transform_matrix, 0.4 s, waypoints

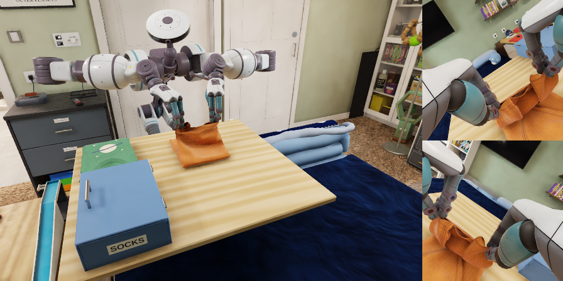R 785 -249 999, 32 7 -94, 95 1 33, 0, tips 21 48 153, 25 65 155, 6 60 154. L 809 -106 996, 26 -19 -95, -88 35 -31, 0, tips 20 -49 154, 29 -65 155, 6 -62 153. Base. Camera 1650 -627 1407, -76 46 -46, 53 85 -2
right matrix: -0.033 0.945 0.324 0.785 0.997 0.011 0.071 -0.249 0.064 0.326 -0.943 0.999; gripper: 0.000; thumb: 0.021 0.048 0.153; index: 0.025 0.065 0.155; middle: 0.006 0.060 0.154
left matrix: -0.390 -0.884 0.259 0.809 -0.918 0.350 -0.188 -0.106 0.076 -0.312 -0.947 0.996; gripper: 0.000; thumb: 0.020 -0.049 0.154; index: 0.029 -0.065 0.155; middle: 0.006 -0.062 0.153
base: 0.000 0.000 0.000

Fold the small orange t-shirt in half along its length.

right matrix: -0.034 0.948 0.317 0.787 0.997 0.011 0.073 -0.250 0.065 0.318 -0.946 0.997; thumb: 0.025 0.075 0.142; index: 0.029 0.044 0.146; middle: 0.007 0.051 0.150
left matrix: -0.390 -0.885 0.255 0.812 -0.918 0.350 -0.187 -0.107 0.077 -0.307 -0.949 0.994; thumb: 0.025 -0.080 0.140; index: 0.029 -0.042 0.145; middle: 0.007 -0.056 0.150
base: 0.002 -0.001 0.000
